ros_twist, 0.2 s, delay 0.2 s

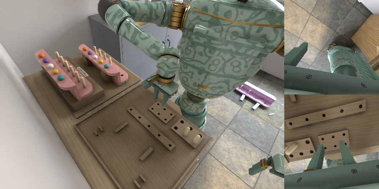R 374 -167 149, 0 -1 -100, -36 -93 1, 36. L 498 278 111, 0 0 -100, 0 -100 0, 110. Base. Camera 797 -83 638, -63 -25 -74, -42 91 5

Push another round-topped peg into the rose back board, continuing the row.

right_twist: {linear: {x: 0.057, y: 0.227, z: -0.024}, angular: {x: 0.00, y: 0.00, z: 0.00}}
right_gripper: {position: 0.036}
left_twist: {linear: {x: 0.000, y: 0.000, z: 0.000}, angular: {x: 0.00, y: 0.00, z: 0.00}}
left_gripper: {position: 0.110}
cmd_vel: {linear: {x: 0.000, y: 0.000}, angular: {z: 0.00}}
